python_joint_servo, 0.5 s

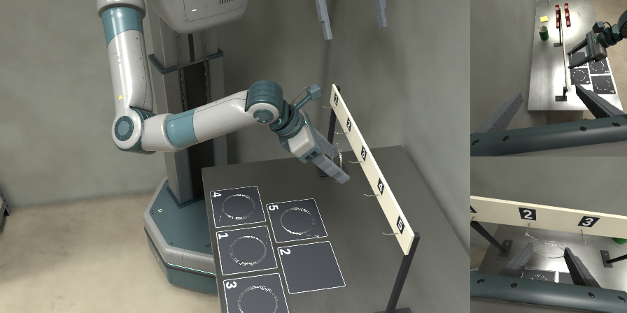R joints 50 19 -41 94 -118 79 -17, 700 8 195, 27 61 -75, 92 -40 0, 75. L joints 157 29 -144 139 81 -40 -94, 522 171 413, 55 -8 -83, -25 -97 -7, 128. Torso joints 825. Camera 1325 -597 976, -66 36 -67, 49 87 -2
right.servo_j([0.874, 0.326, -0.711, 1.642, -2.065, 1.385, -0.304])
right.gripper.move(0.075)
left.servo_j([2.738, 0.504, -2.521, 2.433, 1.422, -0.704, -1.635])
left.gripper.move(0.128)
torso.move(0.825)

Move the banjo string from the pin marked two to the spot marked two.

right.servo_j([0.869, 0.374, -0.690, 1.685, -2.030, 1.403, -0.304])
